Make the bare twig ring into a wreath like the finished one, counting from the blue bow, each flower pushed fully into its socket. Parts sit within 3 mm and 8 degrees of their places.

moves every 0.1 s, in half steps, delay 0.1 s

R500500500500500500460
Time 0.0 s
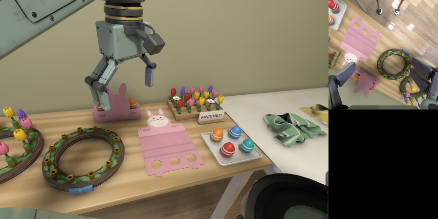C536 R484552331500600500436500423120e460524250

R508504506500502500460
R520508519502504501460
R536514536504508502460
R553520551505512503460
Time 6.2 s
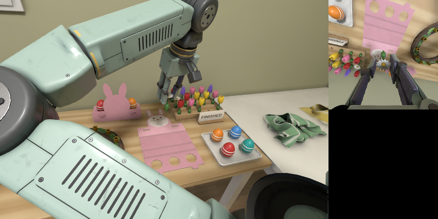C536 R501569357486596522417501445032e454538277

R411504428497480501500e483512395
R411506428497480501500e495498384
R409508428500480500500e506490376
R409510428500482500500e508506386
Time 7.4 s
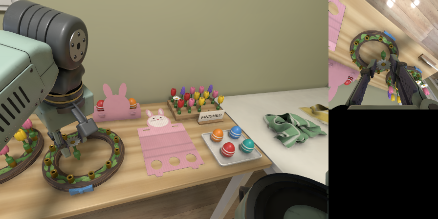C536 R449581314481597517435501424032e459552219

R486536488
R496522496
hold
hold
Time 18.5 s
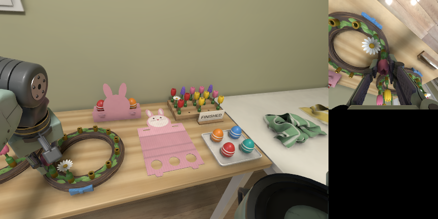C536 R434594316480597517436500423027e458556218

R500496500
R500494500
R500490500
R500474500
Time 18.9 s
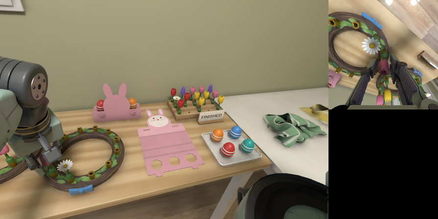C536 R434593316480597517436500423033e458555219

R500454500
R506432505500500500503
R518424513
R546446534500502500500
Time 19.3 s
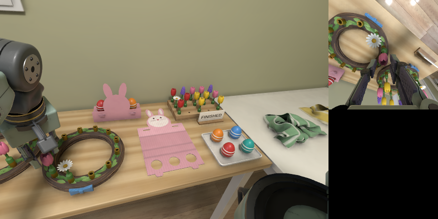C536 R435583317480597517436500423035e459548221

R575472555500504500500
R589494564498506499500
R593500569498508499500
R589502567500512500500
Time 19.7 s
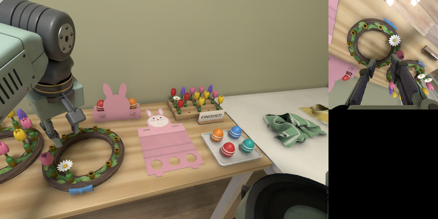C536 R450577328481597517433500425036e456542232

R593500569500514500500
R591500568501516498500
R591500568501518498500
R592502566501520498500
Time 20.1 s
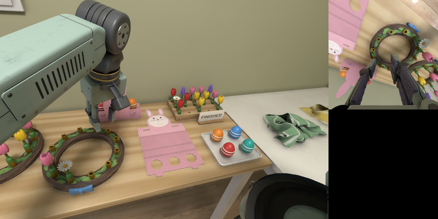C536 R471577344483597519425500434036e454537249

R592500566500520500500
R591500568502520501500
R591500568503520499500e500512603
R591500568501520498500e504520609
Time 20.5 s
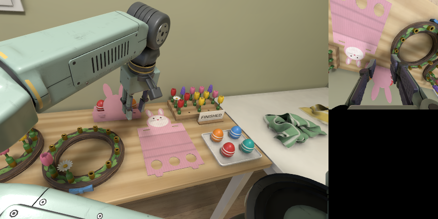C536 R491577358485597522416499446036e454534269

R589502567501520498500
R591502568500520500500
R594500567502520501500
R590502565502518501500e539496596
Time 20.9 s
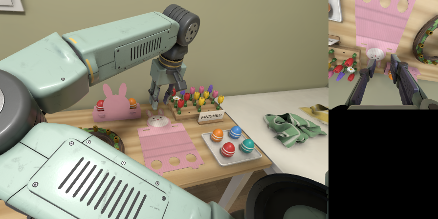C536 R507578370488597523410499456036e459534290

R591502568501518498500e539522605
R591504568501516498500e546526601
R591506568501514498500e555514592
R590506565502510501500e562502582
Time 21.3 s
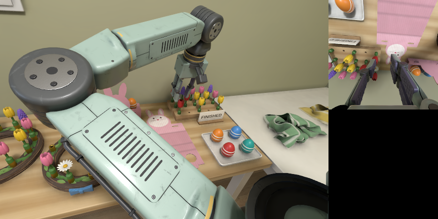C536 R526578385492597524405500467036e469537311

R585508563502508501500e564498574
R573512555503506499500
R558512545
R540512531
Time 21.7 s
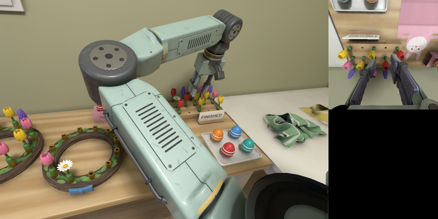C536 R543580397493597525404500473036e482537325

R524514519
R511508510
R503504504500500500500
hold
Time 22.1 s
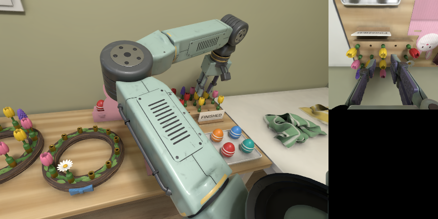C536 R548582401493597525404500473036e485538327

hold
R499510497
R499524497
R498540499
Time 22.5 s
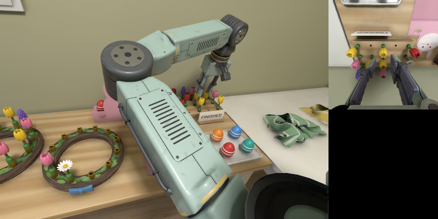C536 R548585400493597525404500473036e484539327

R500548500
R500550500
R500542500
R500532500
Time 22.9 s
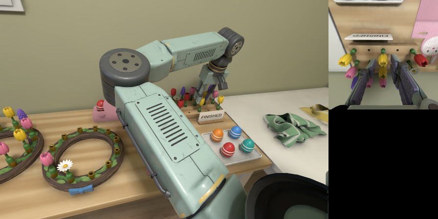C536 R548594400493597525404500473036e483543328

R500522500500500500485
R500512500
hold
hold
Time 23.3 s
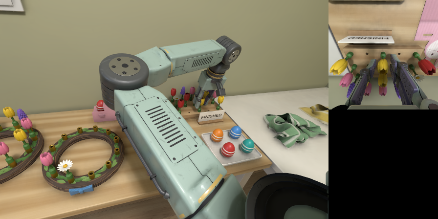C536 R548597400493597525404500473029e482544328

hold
hold
R500500500500500500496
hold
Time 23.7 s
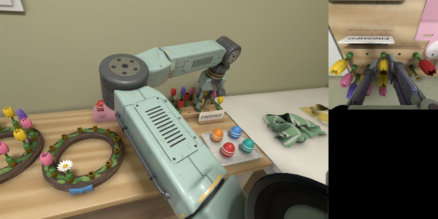C536 R548597400493597525404500473024e482544328

hold
R500484500
R498466499
R491442496
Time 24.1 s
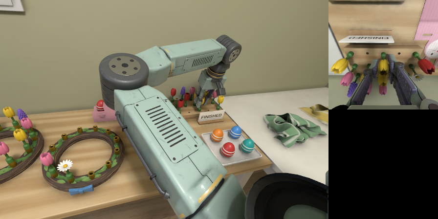C536 R548594400493597525404500473023e483543328

R481430488
R457428474
R435438461500498500500
R418452450500494500500
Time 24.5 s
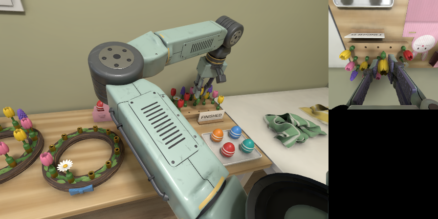C536 R540580395493596525404500472023e478536321

R411464446500492500500
R410476444498490499500
R406482442497488501500
R404488441497486501500e449510423
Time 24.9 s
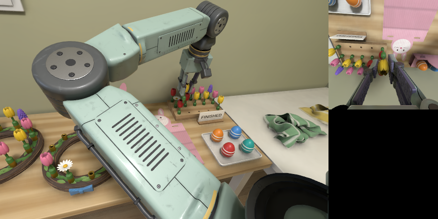C536 R521574384491596525406500466023e466535304

R405492444499484502500
R405496444500484500500
R403496443498482499500
R406496442498480499500
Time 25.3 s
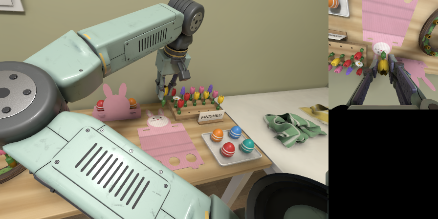C536 R501573372489596524411501455023e456538287

R406500442497480501500
R403500443499480502500
R407502445499482502500
R405504444499480502500
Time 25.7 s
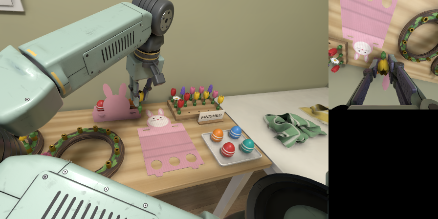C536 R481573359485597522418500443023e452541269

R408504443500480500500
R406504442500482500500e500502415
R406504442500482500500e509488415
R407506445499484502500e510494427
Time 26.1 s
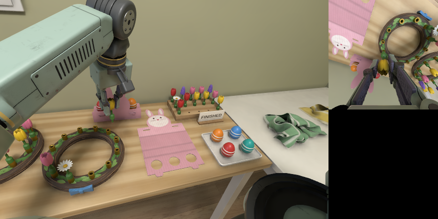C536 R462574347483597520426501432023e451542252

R405510444499486502500
R405514444500488500500
R408516443500488500500
R410522444499490502500
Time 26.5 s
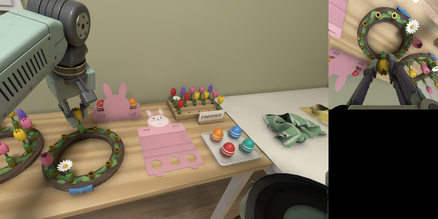C536 R442576335481597518433501426023e453546239

R414526448499492502500
R429532458
R444536465
R468534479
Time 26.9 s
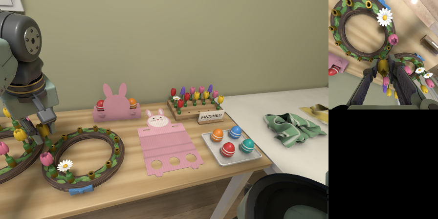C536 R427582326480597517435500424023e454551231

R483530489
R495518497
hold
hold
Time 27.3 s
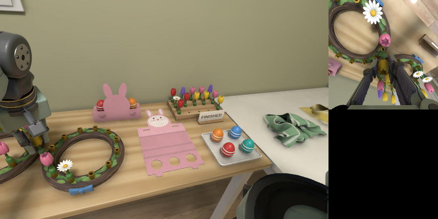C536 R425587325480597517435500424023e454554229

hold
R502506501
R500516500
R500524500
R500524500
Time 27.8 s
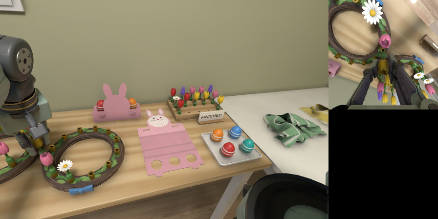C536 R425589325480597517435500424023e454555229

R500522500
R500522500
R498520499
R500514500
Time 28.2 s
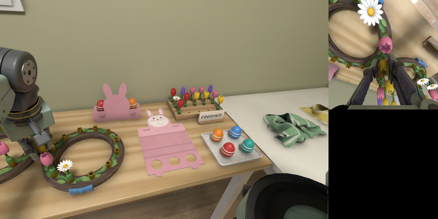C536 R425594325480597517435500424024e453557228

hold
hold
R500504500498500499510
R498502499498500499509
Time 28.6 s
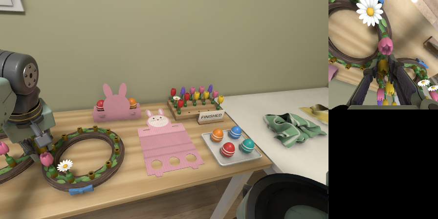C536 R425594325480597517435500424027e453558228

hold
R500496500
R502494501
R500490500
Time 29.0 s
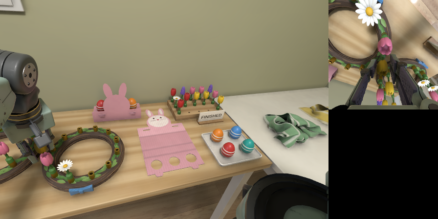C536 R425594325480597517435500424033e453557229

R500474500
R502454501
R505430503500500500503
R513412509
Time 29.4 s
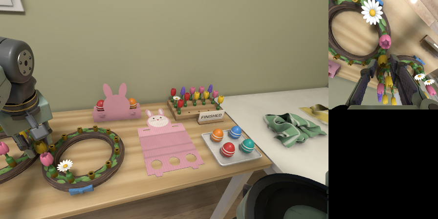C536 R425585325480597517435500424033e454553230

R535410524
R558424540
R578452550500504500500
R589474558500506500500
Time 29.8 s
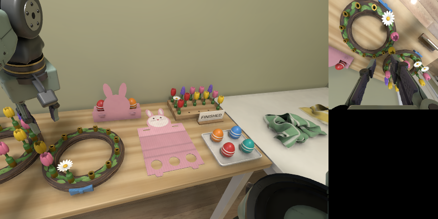C536 R439569334480597517434500425036e454542237

R593492560500506500500
R594498563500508500500
R594500563501512498500
R593500560501512498500
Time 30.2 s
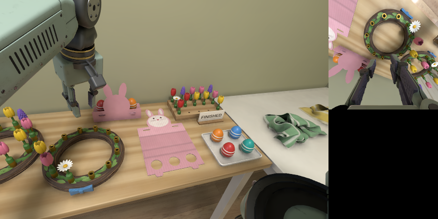C536 R456568345481597518430500428036e453537249

R597502562501514498500
R594500563500514500500
R592500562500514500500
R593500560501516498500
